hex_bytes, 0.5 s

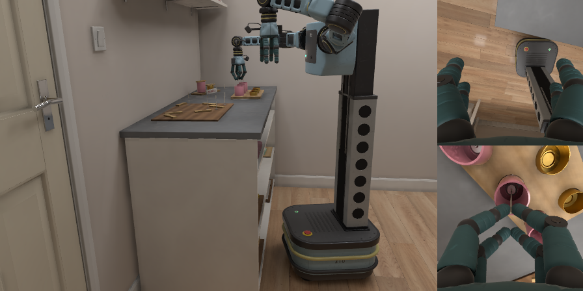R 117 231 2383, 0 100 0, 65 0 -76, 0, tips 18 -7 131, 19 10 131, -19 8 131, -19 -7 131. L 190 76 1466, 0 100 0, -2 0 100, 112, tips 19 66 131, 19 -66 131, -19 -66 131, -19 66 131. Base. Camera 1171, -1 27 96, 100 4 0

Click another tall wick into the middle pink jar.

800800800800800800D9580077C80780087680380087380380077C803800800800800800800000800800800800800800800800800800800800800800800
